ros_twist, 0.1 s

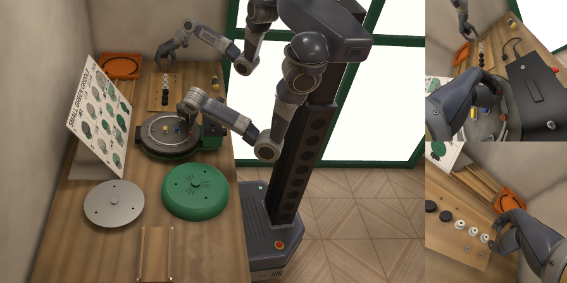R 424 -475 76, 0 0 -100, 99 -11 0, 28, tips 15 25 124, 23 68 125, 6 68 126, -10 40 67, -22 39 60. L 361 -49 83, 0 0 -100, -7 100 0, 1, tips 15 -39 124, 24 -58 125, 6 -53 125, -10 -43 56, -22 -42 51. Base. Camera 544 1090 1092, -17 -70 -69, -98 17 8

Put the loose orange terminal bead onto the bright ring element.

right_twist: {linear: {x: 0.008, y: -0.006, z: -0.093}, angular: {x: 0.00, y: 0.00, z: 0.00}}
right_gripper: {position: 0.029}
right_thumb: {thumb_x: 0.000, thumb_y: 0.000, thumb_z: 0.000}
right_index: {index_x: 0.000, index_y: 0.000, index_z: 0.000}
right_middle: {middle_x: 0.000, middle_y: 0.000, middle_z: 0.000}
right_ring: {ring_x: 0.000, ring_y: 0.000, ring_z: 0.000}
right_little: {little_x: 0.000, little_y: 0.000, little_z: 0.000}
left_twist: {linear: {x: 0.000, y: 0.000, z: 0.000}, angular: {x: 0.00, y: 0.00, z: 0.00}}
left_gripper: {position: 0.001}
left_thumb: {thumb_x: -0.010, thumb_y: 0.036, thumb_z: 0.010}
left_index: {index_x: 0.010, index_y: -0.041, index_z: 0.010}
left_middle: {middle_x: -0.001, middle_y: -0.022, middle_z: 0.002}
left_ring: {ring_x: 0.000, ring_y: 0.000, ring_z: 0.000}
left_little: {little_x: 0.000, little_y: 0.000, little_z: 0.000}
cmd_vel: {linear: {x: 0.000, y: 0.000}, angular: {z: 0.00}}
